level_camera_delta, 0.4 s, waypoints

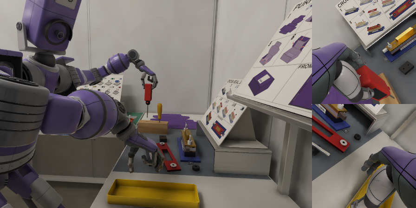R -32 313 586, -1 100 4, 98 0 21, 70, tips 15 4 124, 24 89 125, 6 89 126, -10 40 66. L -44 81 1176, 0 100 -1, -99 0 14, 36, tips 15 -21 124, 24 -72 125, 7 -72 125, -10 -43 56. Base. Camera 382, 0 16 99, 100 -2 0

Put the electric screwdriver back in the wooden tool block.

R500500500500500500501t500500500i500500500m500500500r500500500 L499518530501501500485t505461485i497521493m499519493r500500500 B500500500
